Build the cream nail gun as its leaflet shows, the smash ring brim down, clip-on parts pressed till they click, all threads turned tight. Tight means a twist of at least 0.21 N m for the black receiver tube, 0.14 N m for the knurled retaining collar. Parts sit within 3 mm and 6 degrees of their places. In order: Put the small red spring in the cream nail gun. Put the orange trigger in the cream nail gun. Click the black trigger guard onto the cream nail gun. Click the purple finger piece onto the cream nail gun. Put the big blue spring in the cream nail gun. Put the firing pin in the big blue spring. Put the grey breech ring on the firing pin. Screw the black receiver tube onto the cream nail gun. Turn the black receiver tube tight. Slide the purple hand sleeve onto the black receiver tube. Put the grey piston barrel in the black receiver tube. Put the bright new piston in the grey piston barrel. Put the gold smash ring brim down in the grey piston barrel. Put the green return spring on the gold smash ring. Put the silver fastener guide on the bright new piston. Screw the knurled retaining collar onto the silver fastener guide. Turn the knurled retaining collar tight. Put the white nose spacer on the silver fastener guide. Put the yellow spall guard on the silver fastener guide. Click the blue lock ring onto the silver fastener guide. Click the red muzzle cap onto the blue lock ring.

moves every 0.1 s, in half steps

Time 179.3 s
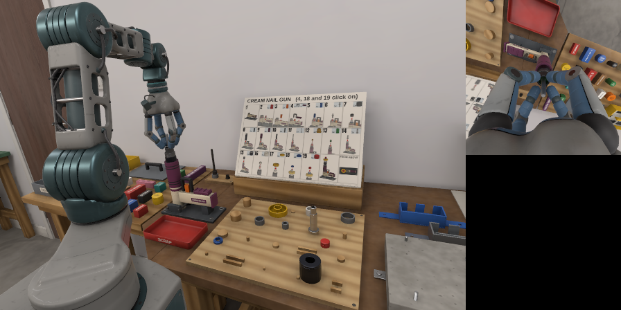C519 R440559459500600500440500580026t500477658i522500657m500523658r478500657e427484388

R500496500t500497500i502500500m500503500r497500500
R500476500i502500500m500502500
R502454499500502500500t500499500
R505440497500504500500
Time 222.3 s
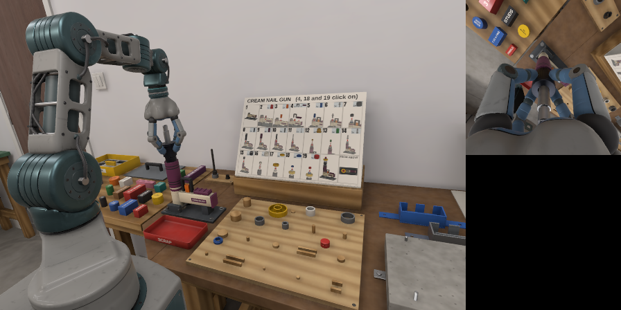C519 R439563459500600500584500446037t500472656i528500657m500529657r472500657e419487390

R500500500500606500500e490508503
R500498500500606500500t500506498i490500496m500490496r510500496
R500500500500606500500t500499500i501500500m500499500r501500500
R502500499500582500500t500498500i502500500m500502500r498500500
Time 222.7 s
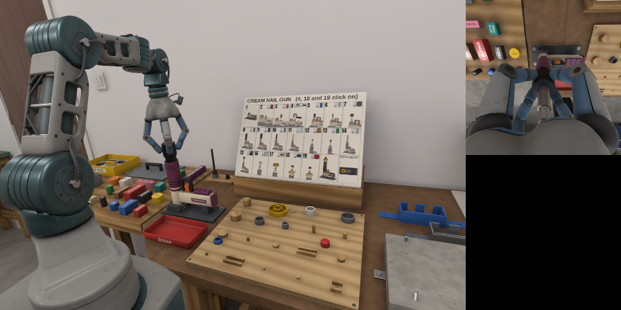C519 R439562459500600500524500403040t500471657i530500657m500530657r471500657e418488391

R502500499500542500500t500496500i504500500m500504500r496500500
R500500500500488500500t500497500
R500500500500436500500i503500500m500503500r497500500
R500500500500404500500t500498500i502500500r497500500
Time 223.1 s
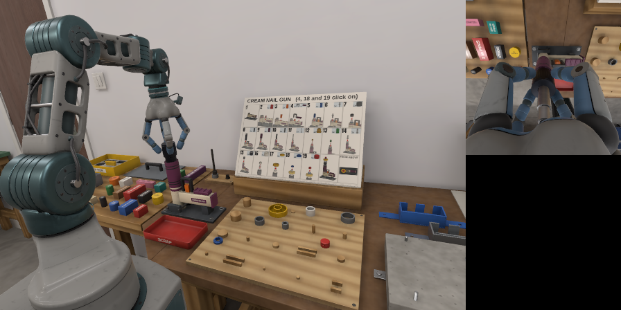C519 R439562459500600500543500410047t500467657i533500657m500534657r467500657e418488391

R500500500500394500500t500498500i502500500m500502500
R500500500500394500500
R500500500500394500500t500498500r499500500
R500500500500394500500i501500500e502500499
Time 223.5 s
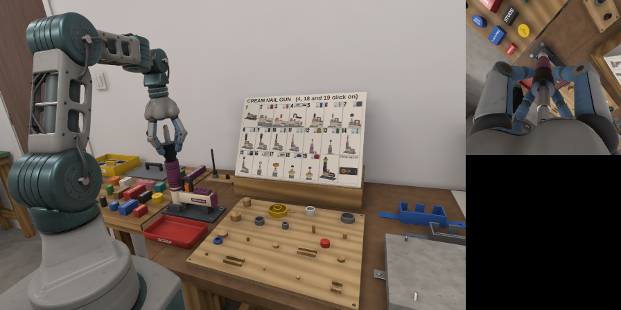C519 R439562459500600500594500466051t500465657i535500657m500535657r465500657e419487391

R500500500500394500500
R500500500500394500500
R502500499500394500500
R502500499500394500500
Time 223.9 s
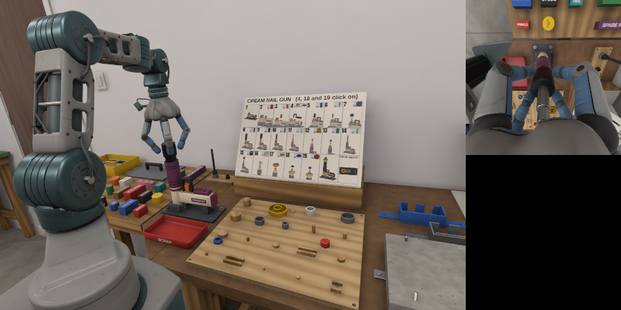C519 R439563459500600500591500541052t500464657i535500657m500535657r465500657e420486390

R500498500500394500500
R500500500498394501500e502498501
R500500500498394501500
R498500501500394500500
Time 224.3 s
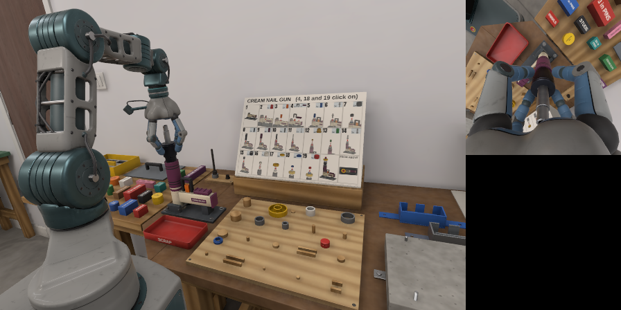C519 R439562459500600500536500593052t500464657i535500657m500535657r465500657e421486390

R500500500500394500500
R502500499500396500500
R500500500500396500500
R500500500500394500500
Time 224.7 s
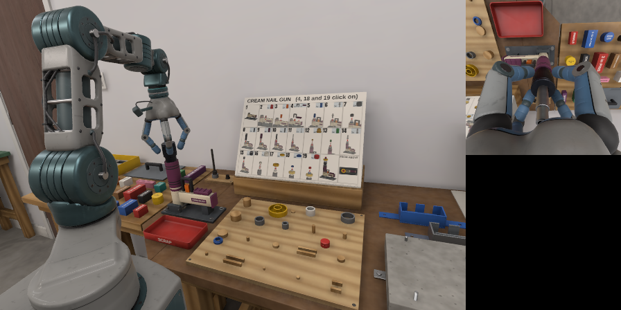C519 R439563459500600500460500592052t500464657i535500657m500535657r465500657e423485390

R500498500500394500500
R500500500500394500500e504500499
R500500500500394500500
R500500500499394498500
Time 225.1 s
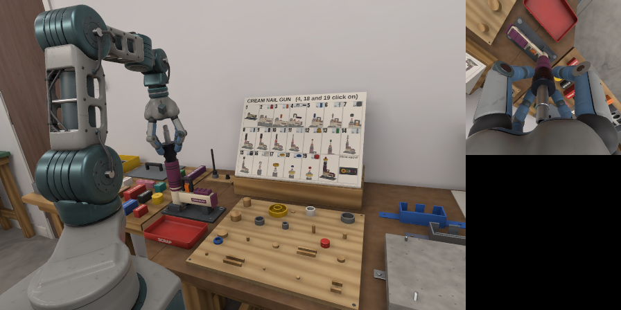C519 R439562459500600500407500537052t500464657i535500657m500535657r465500657e425485389

R502500499499394498500
R502500499500394500500
R500500500500394500500
R500500500500394500500t500503500i496500500m500496500r505500500
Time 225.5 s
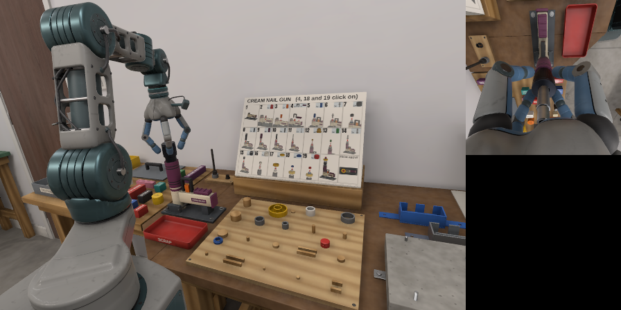C519 R439563459500600500408500461051t500465657i535500657m500535657r465500657e428484389

R500498500500394500500
R500498500500418500500t500503500i496500500m500496500e506498498
R499500498500460500500t500503500i496500500m500496500r505500500
Rt500503500i496500500m500501500r505500500
